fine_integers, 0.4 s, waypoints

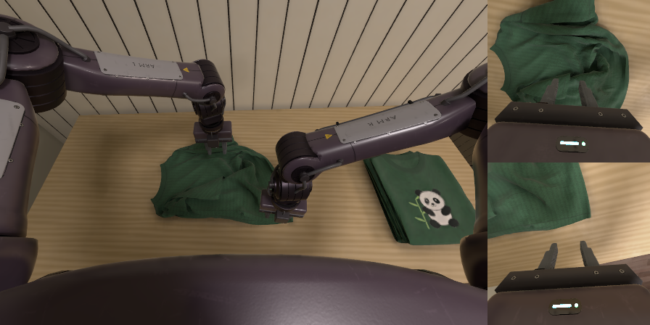R 310 -98 146, 0 0 -100, -14 -99 0, 44. L 530 90 163, 0 0 -100, 4 -100 0, 40. Base. Head 0 58. Camera 126 -1 736, 53 0 -85, 0 -100 0
30973,-9841,14627,-31325,2281,27,4437,52986,8978,16338,31403,649,35,4036,0,0,0,-25,10119

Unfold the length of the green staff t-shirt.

32026,-14006,12141,-31440,1259,-14,4437,49057,13753,15006,31407,345,25,4036,1,10,-3,-50,10109
